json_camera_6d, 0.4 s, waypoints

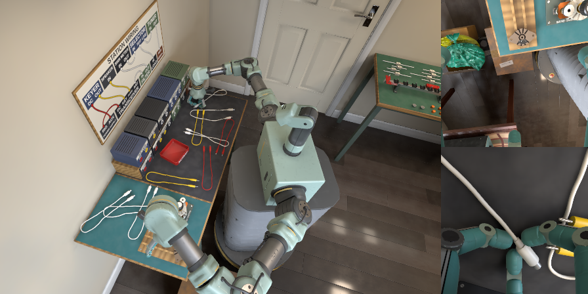R -136 -258 1603, -5 56 83, -34 77 -54, 14, tips 0 -11 132, 15 8 132, -15 8 132. L -158 300 850, -5 56 83, -6 -83 55, 142, tips 0 82 147, 71 -41 147, -71 -41 147. Base. Camera 1190, 5 -56 -83
{"right": {"position": [-0.136, -0.258, 1.603], "rotation": [0.938, 0.311, -0.151, -0.342, 0.770, -0.539], "gripper": 0.014, "thumb": [0.000, -0.011, 0.132], "index": [0.015, 0.008, 0.132], "middle": [-0.015, 0.008, 0.132]}, "left": {"position": [-0.158, 0.300, 0.850], "rotation": [-0.997, 0.020, -0.075, -0.058, -0.830, 0.555], "gripper": 0.142, "thumb": [0.000, 0.082, 0.147], "index": [0.071, -0.041, 0.147], "middle": [-0.071, -0.041, 0.147]}, "base": [0.000, 0.000, 0.000]}

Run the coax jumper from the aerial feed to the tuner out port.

{"right": {"position": [-0.137, -0.257, 1.603], "rotation": [0.938, 0.311, -0.151, -0.342, 0.770, -0.539], "gripper": 0.010, "thumb": [0.000, -0.004, 0.132], "index": [0.016, 0.009, 0.133], "middle": [-0.015, 0.008, 0.133]}, "left": {"position": [-0.158, 0.300, 0.850], "rotation": [-0.997, 0.020, -0.075, -0.058, -0.830, 0.555], "gripper": 0.142, "thumb": [0.000, 0.082, 0.147], "index": [0.071, -0.041, 0.147], "middle": [-0.071, -0.041, 0.147]}, "base": [0.000, 0.000, 0.000]}
